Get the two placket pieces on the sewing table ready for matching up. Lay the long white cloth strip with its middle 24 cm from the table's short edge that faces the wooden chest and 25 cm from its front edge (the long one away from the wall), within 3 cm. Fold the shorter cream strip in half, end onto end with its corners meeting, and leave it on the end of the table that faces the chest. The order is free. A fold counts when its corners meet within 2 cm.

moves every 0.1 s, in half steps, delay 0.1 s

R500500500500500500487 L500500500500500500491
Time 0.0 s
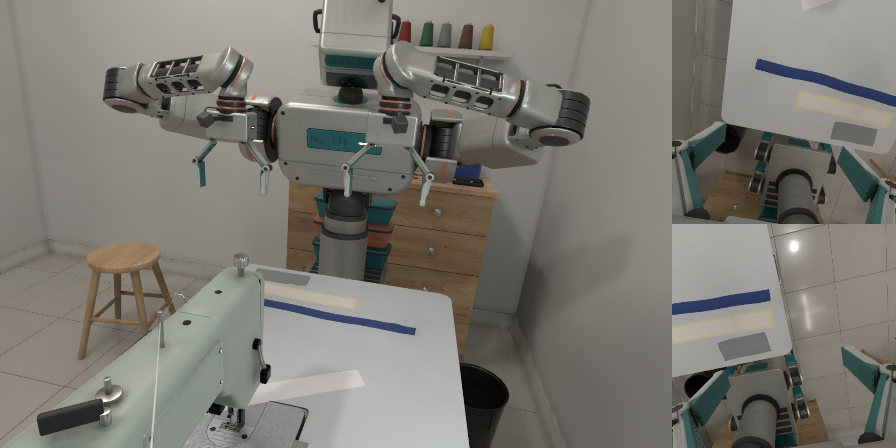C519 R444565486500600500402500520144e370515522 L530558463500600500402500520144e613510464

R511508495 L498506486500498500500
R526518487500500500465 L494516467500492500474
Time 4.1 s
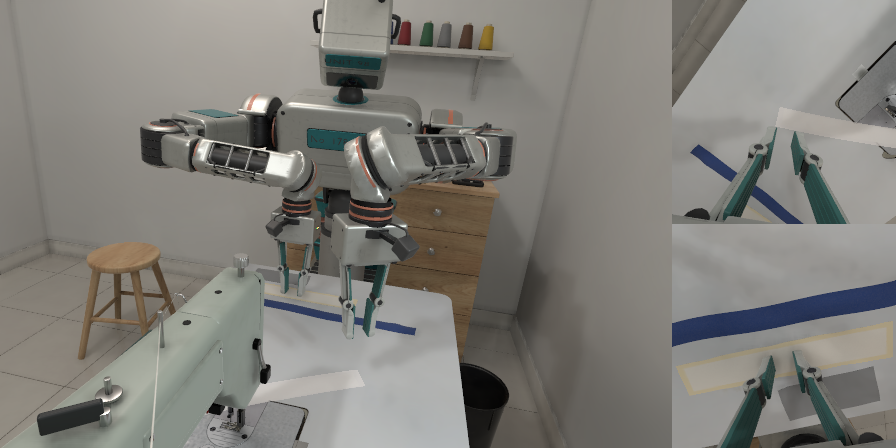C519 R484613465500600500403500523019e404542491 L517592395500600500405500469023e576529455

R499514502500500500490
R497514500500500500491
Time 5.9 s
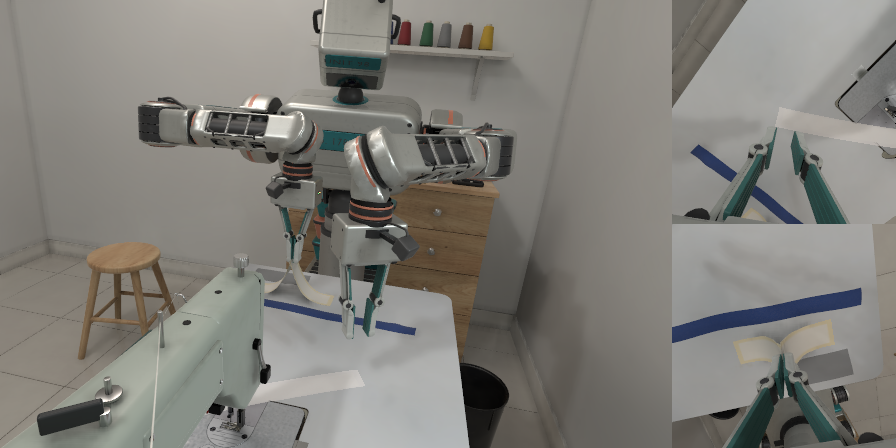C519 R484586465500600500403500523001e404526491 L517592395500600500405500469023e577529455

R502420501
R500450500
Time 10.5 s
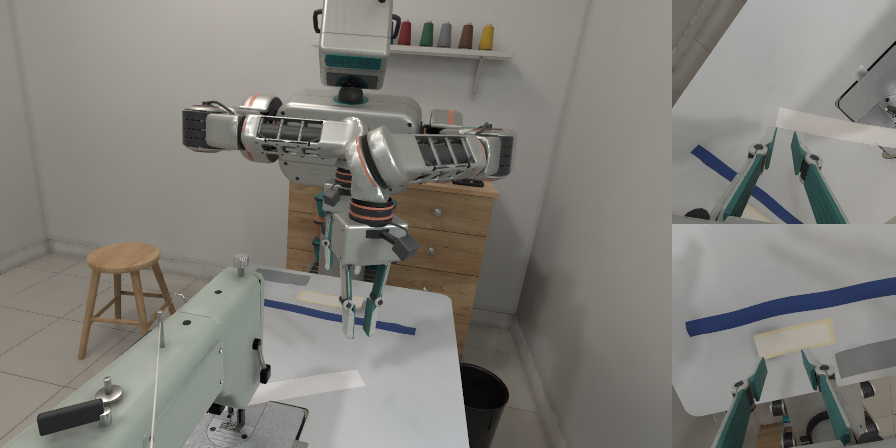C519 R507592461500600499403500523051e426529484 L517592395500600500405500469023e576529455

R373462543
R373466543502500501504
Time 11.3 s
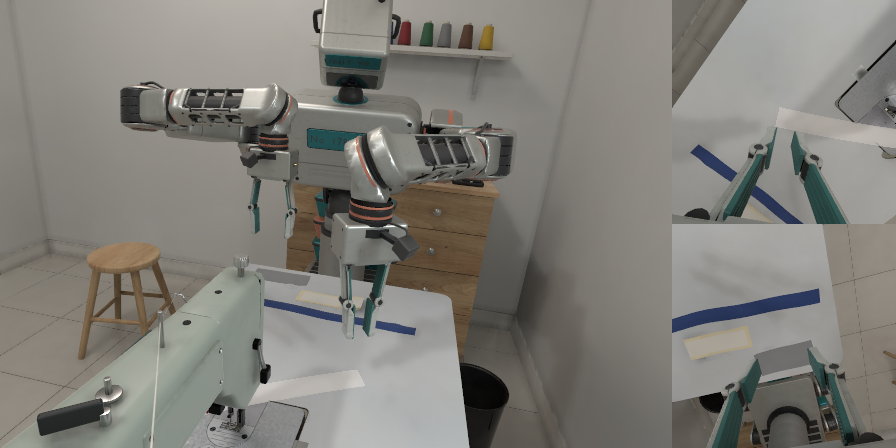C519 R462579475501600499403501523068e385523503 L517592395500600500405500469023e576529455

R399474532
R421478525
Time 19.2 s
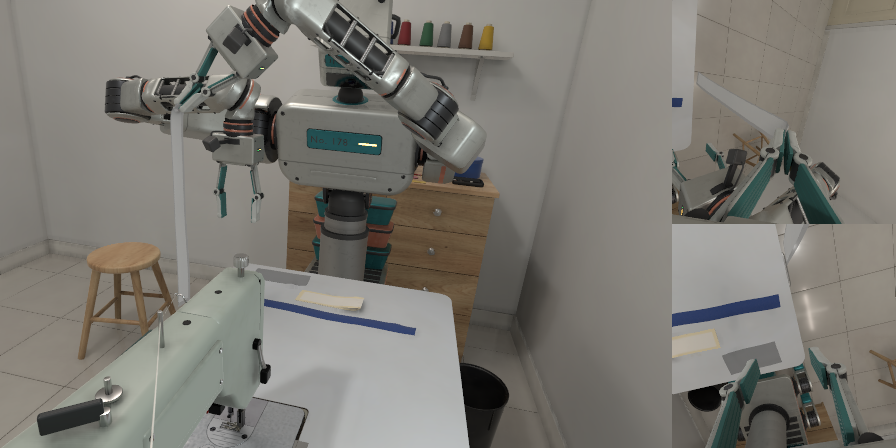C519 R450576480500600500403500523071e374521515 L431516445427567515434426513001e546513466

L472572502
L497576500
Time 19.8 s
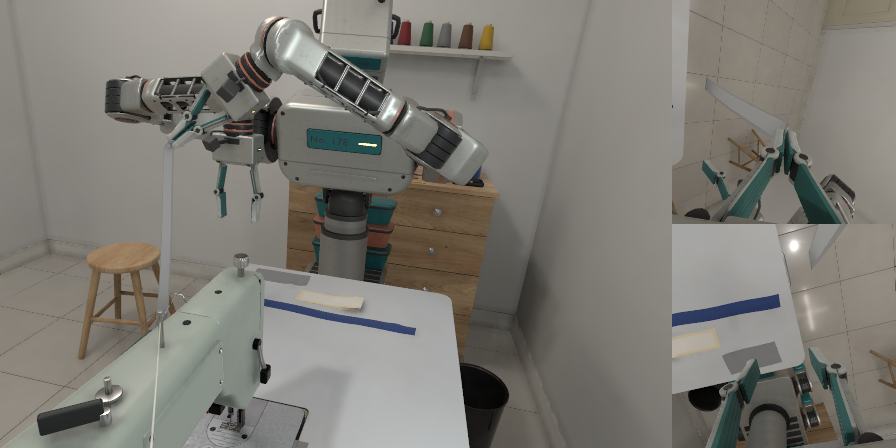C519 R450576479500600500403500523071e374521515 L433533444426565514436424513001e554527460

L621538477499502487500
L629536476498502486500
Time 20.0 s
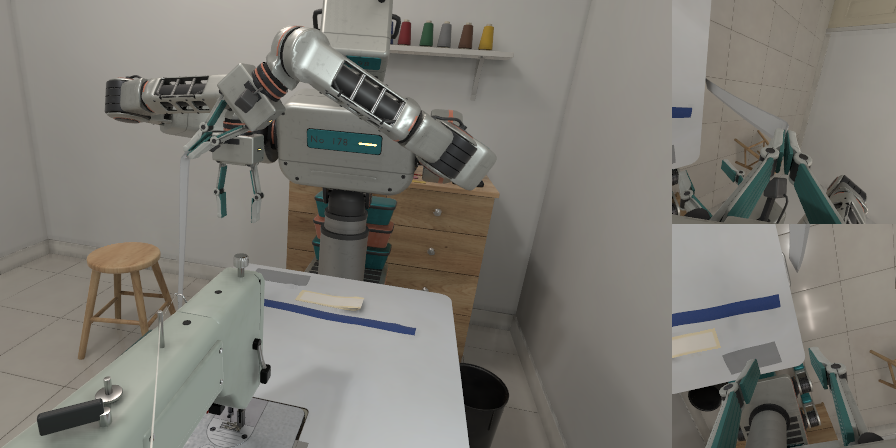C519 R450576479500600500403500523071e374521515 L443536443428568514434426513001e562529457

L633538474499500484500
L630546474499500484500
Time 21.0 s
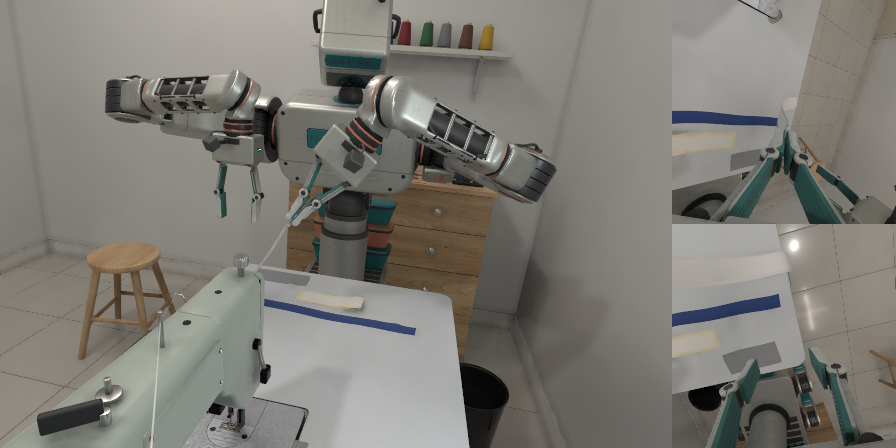C519 R450576479500600500403500523071e374521515 L491564433445583510419444516001e601539456

L601592481497500481500
L601592481497500481500
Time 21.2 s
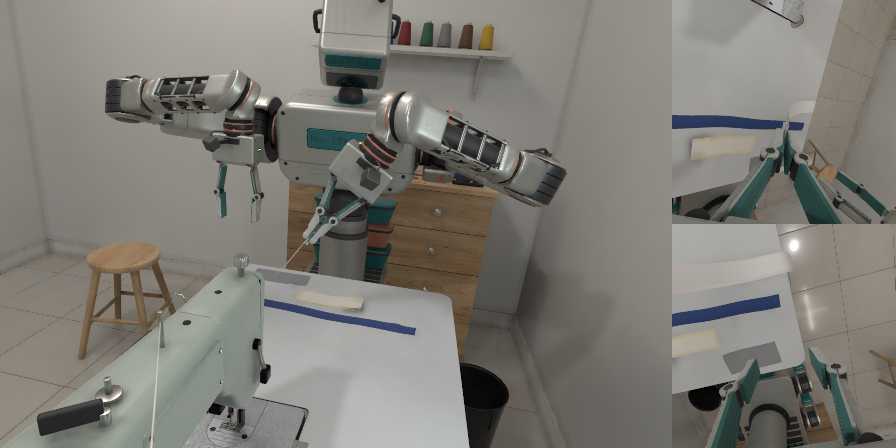C519 R450576479500600500403500523071e374521515 L500572431449586509416448517001e607541457

L601592481497500481500
L603592479497500481500
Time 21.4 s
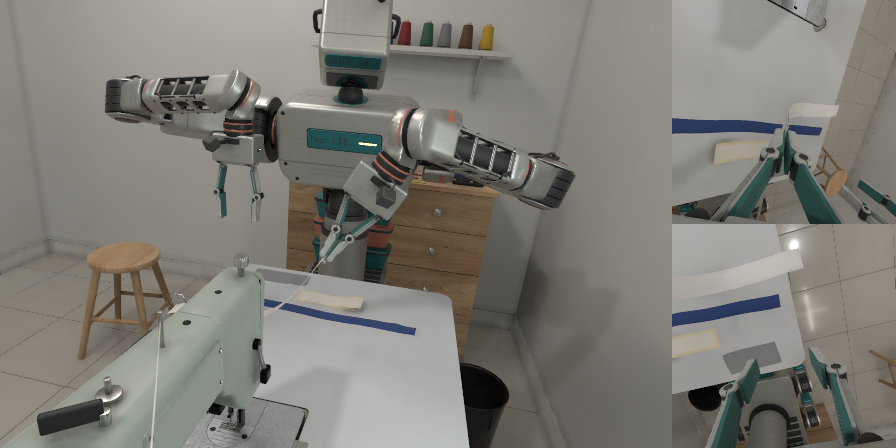C519 R450576479500600500403500523071e374521515 L510581429455589508413454517001e612542459

L601592481498500482500
L597588480498500482500
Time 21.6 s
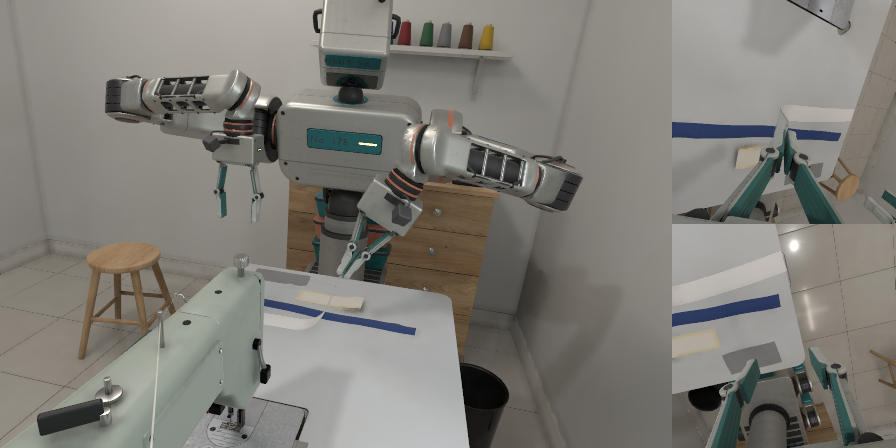C519 R450576479500600500403500523071e374521515 L517587428458591508411458518001e617544461

L589582481497500483500
L574570486498500486500
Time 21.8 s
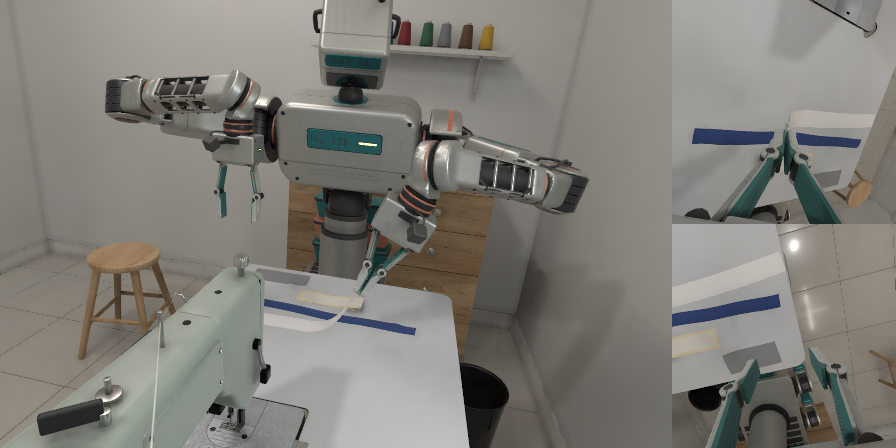C519 R450576479500600500403500523071e374521515 L526596426464593507409463518001e621545463

L560560488
L546550490
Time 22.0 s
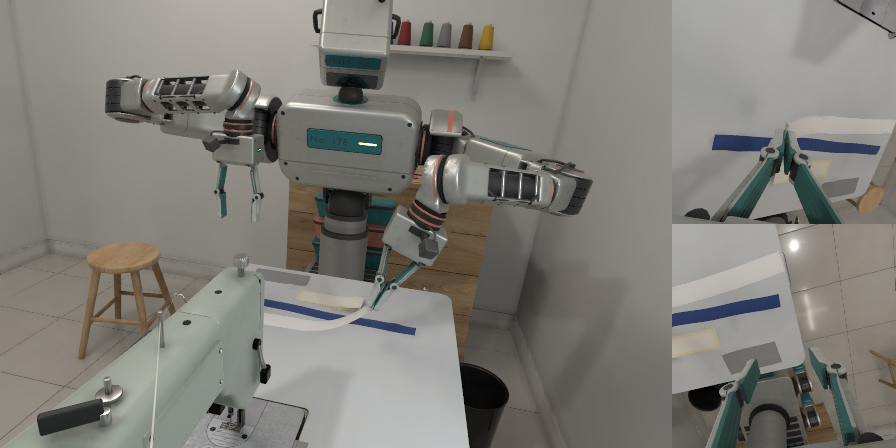C519 R450576479500600500403500523071e374521515 L531600425466594507408465518001e624546465

L540548491500500497500
L537546492
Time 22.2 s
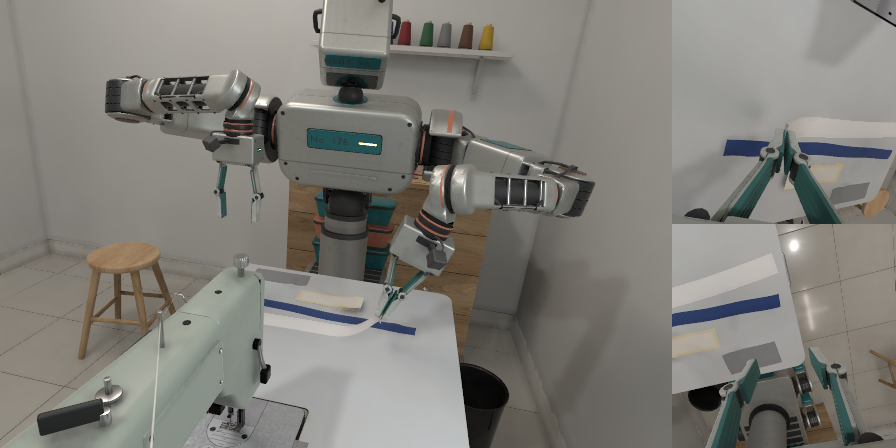C519 R450576479500600500403500523071e374521515 L533603425466594507408465518001e626548466

L537544492
L533540494
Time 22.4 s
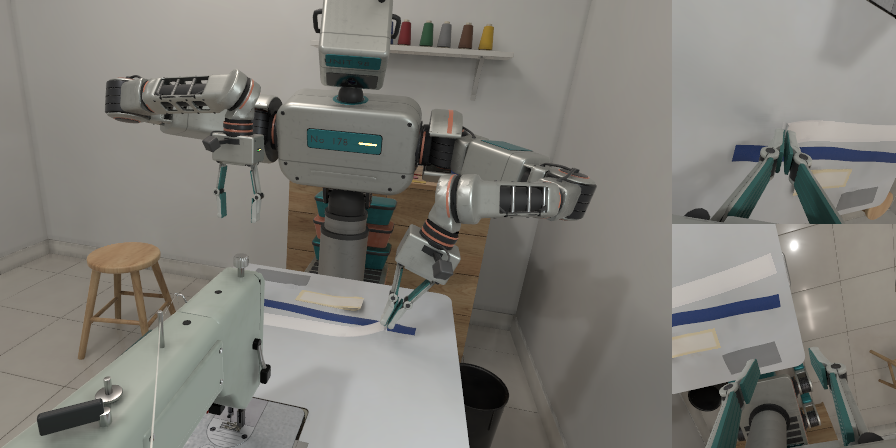C519 R450576479500600500403500523071e374521515 L536607424466594507408466518001e628549467

L528534495
L518522495
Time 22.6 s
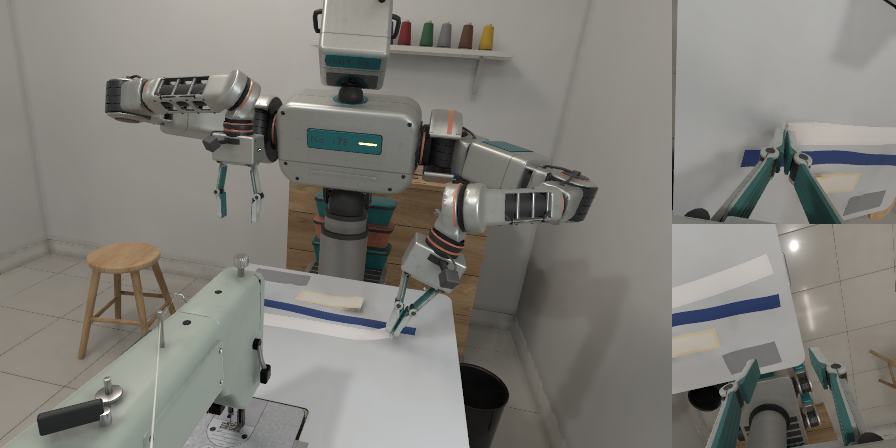C519 R450576479500600500403500523071e374521515 L539610424466594506408466518001e630550468

hold
hold
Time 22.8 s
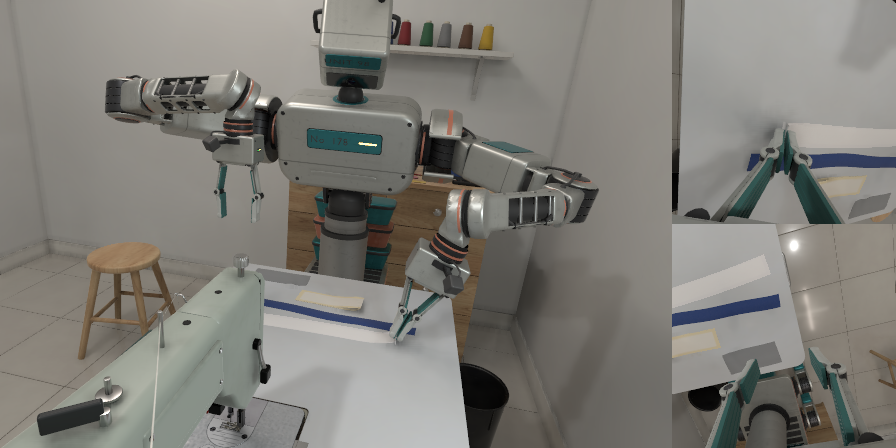C519 R450576479500600500403500523071e374521515 L540612423466594506408466518001e630551469

hold
hold
L500500500500500500528
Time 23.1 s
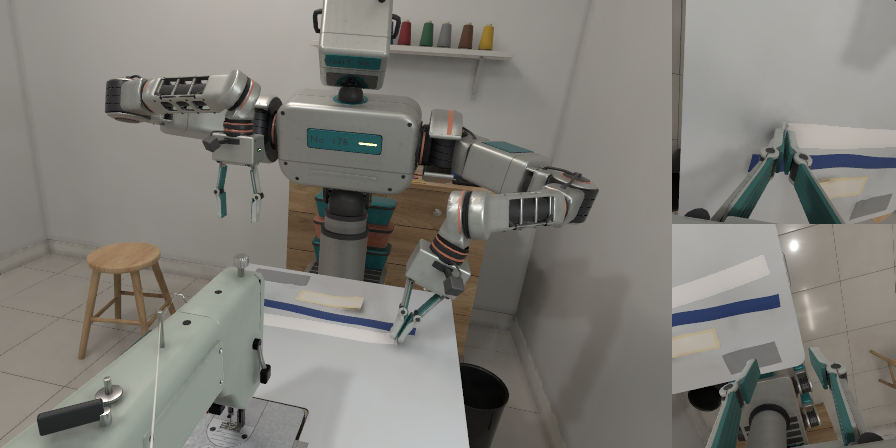C519 R450576479500600500403500523071e374521515 L540612423466594506408466518001e630551469

hold
hold
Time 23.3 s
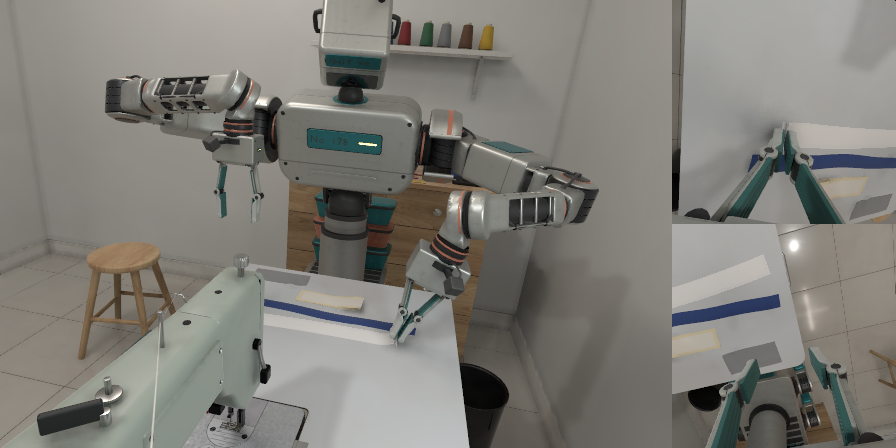C519 R450576479500600500403500523071e374521515 L540612423466594506408466518022e630551469

hold
hold
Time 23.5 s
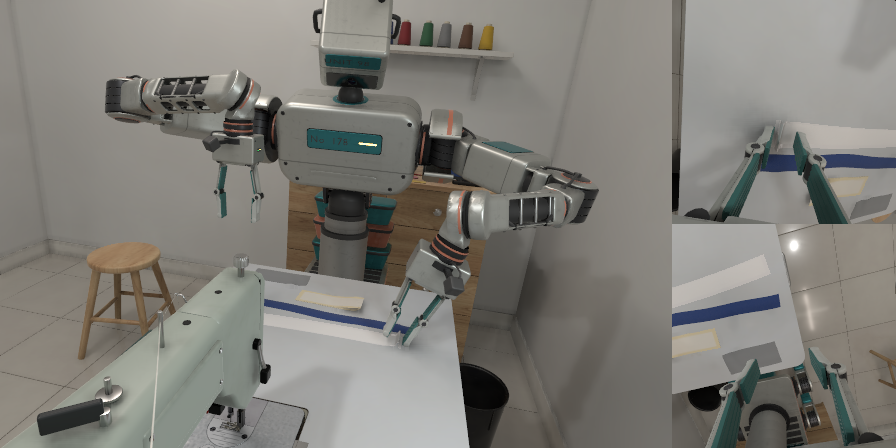C519 R450576479500600500403500523071e374521515 L540612423466594506408466518030e630551469

hold
L500488500
L504470501
L510440502500500500505
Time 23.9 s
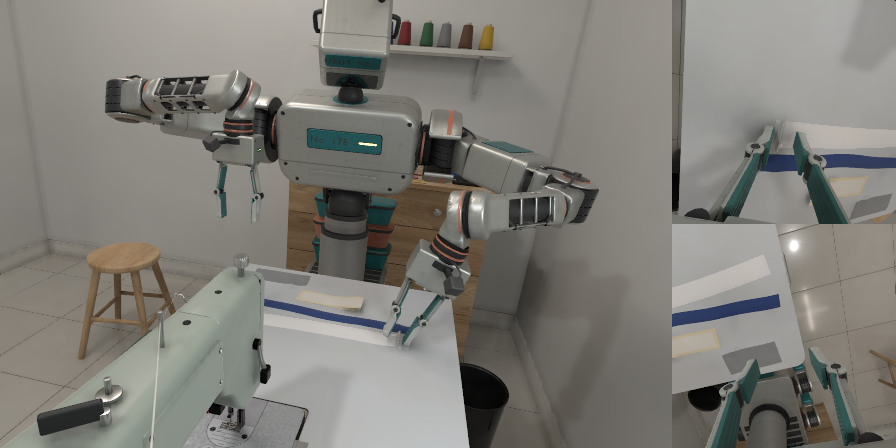C519 R450576479500600500403500523071e374521515 L540610423466594506408466518030e630550469

L517412507
L523390516500500500520
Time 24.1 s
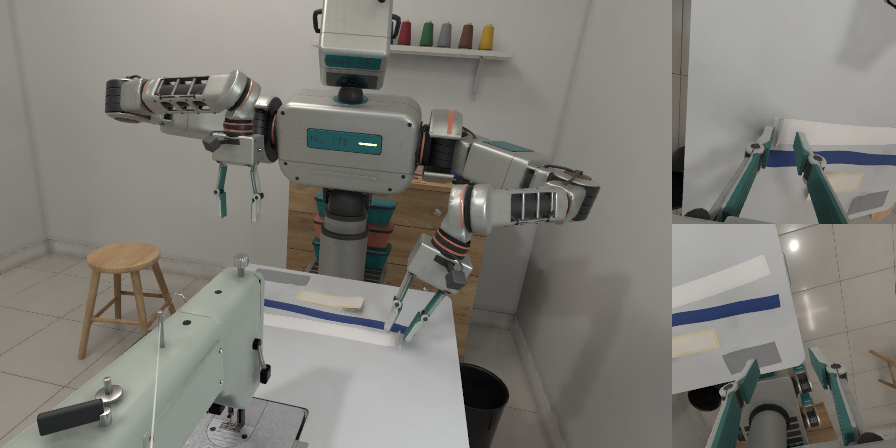C519 R450576479500600500403500523071e374521515 L541604424466594506408466518035e632547469

L528380529
L531378539500500500515
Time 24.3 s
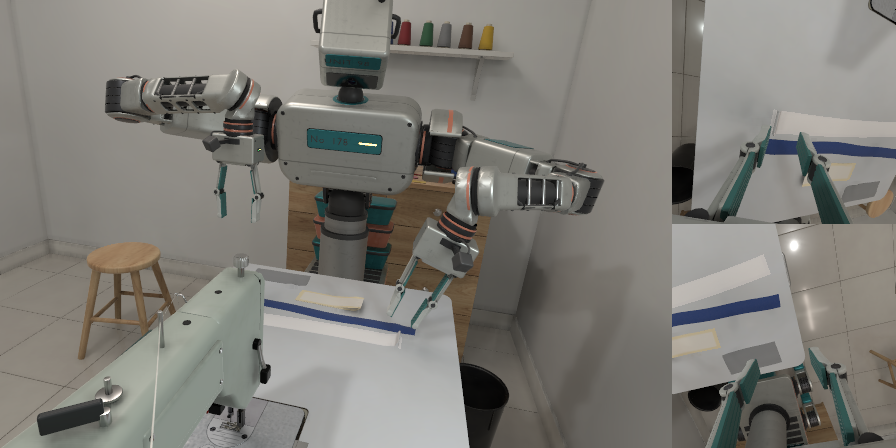C519 R450576479500600500403500523071e374521515 L543596425466594506408466518050e634542470

L532382545
L529394542501502498507
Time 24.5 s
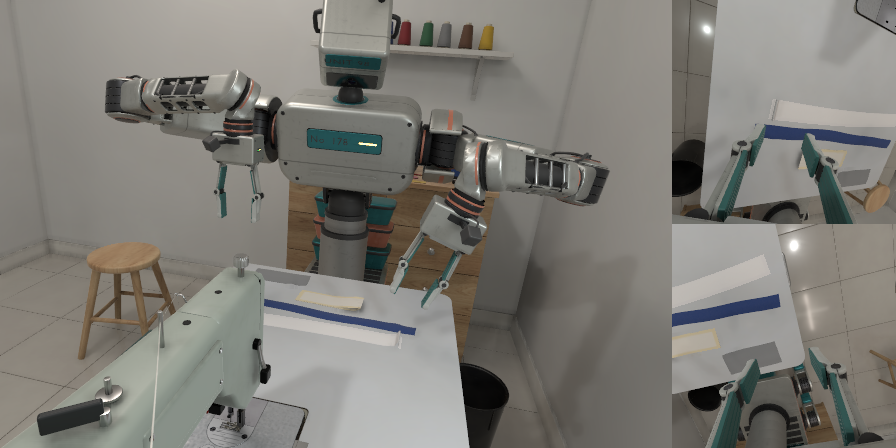C519 R450576479500600500403500523071e374521515 L546584429466594506408466518063e637538472

L524414536
L516440526503502500500
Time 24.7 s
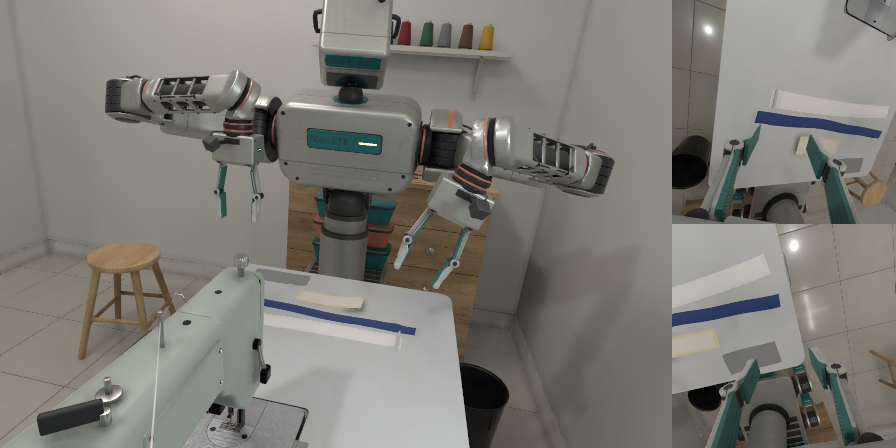C519 R450576479500600500403500523071e374521515 L548577432466594506408466518070e639534473

L510468514
hold
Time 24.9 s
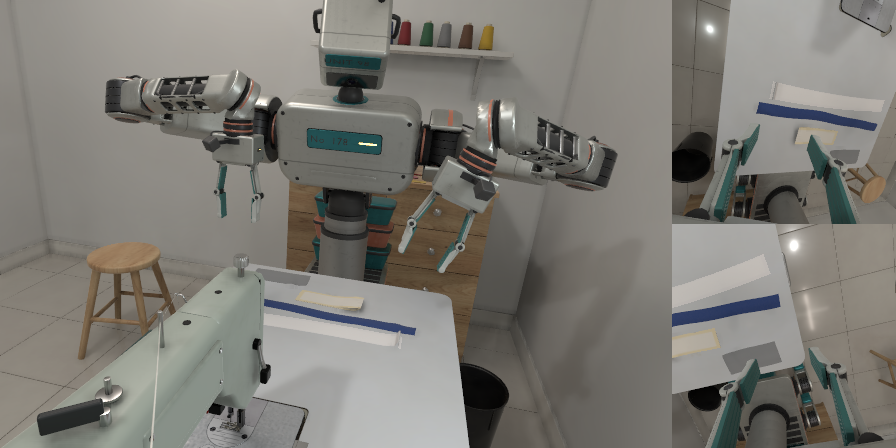C519 R450576479500600500403500523071e374521515 L549573434467594506408466519070e640533474

L502496501
hold
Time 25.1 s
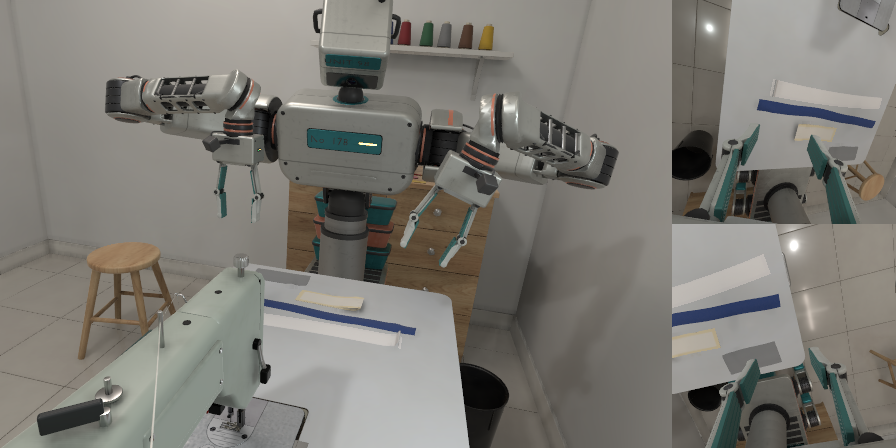C519 R450576479500600500403500523071e374521515 L549572434467594507408466519069e640533474

hold
hold
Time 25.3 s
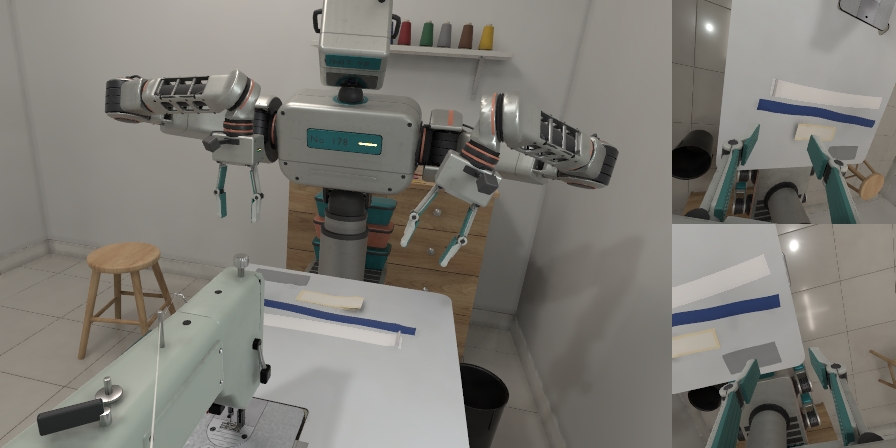C519 R450576479500600500403500523071e374521515 L550572434466594507408466519070e640533474

hold
hold
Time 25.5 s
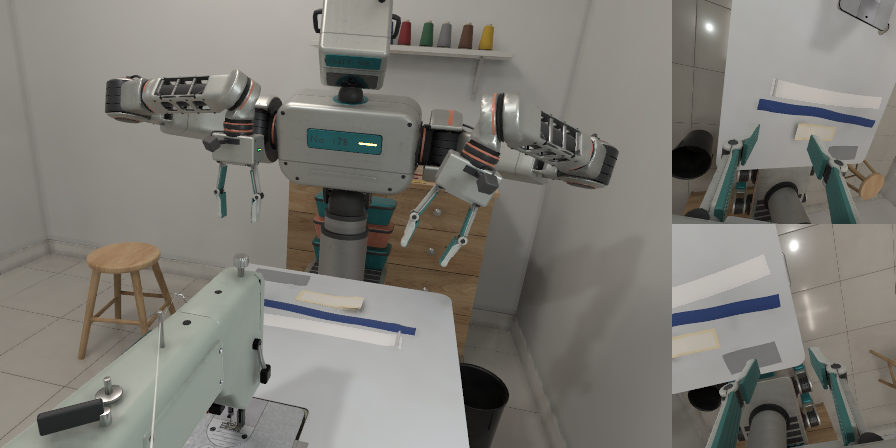C519 R450576479500600500403500523071e374521515 L550572434467594507408466519069e640533474

hold
hold
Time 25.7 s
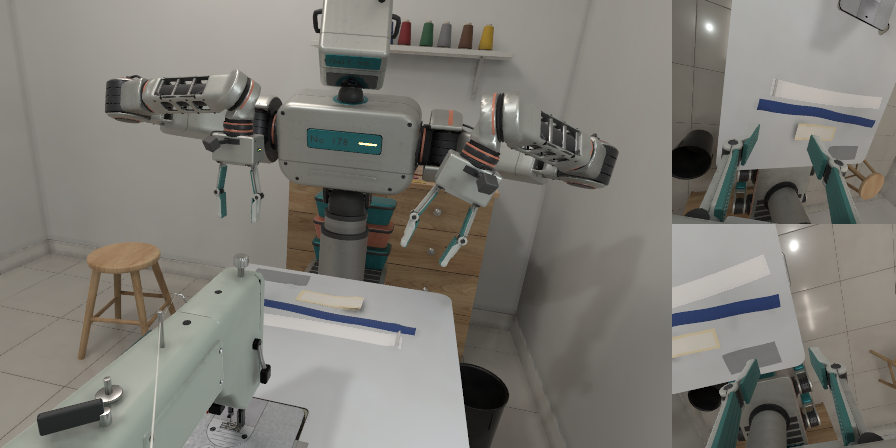C519 R450576479500600500403500523071e374521515 L550572434467594507408466519070e640532474

hold
hold
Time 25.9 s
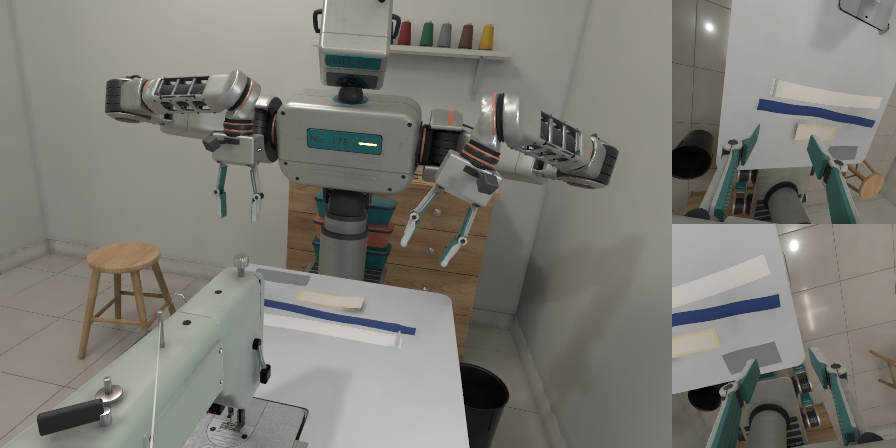C519 R450576479500600500403500523071e374521515 L550572434467594507408466519070e640532474

done
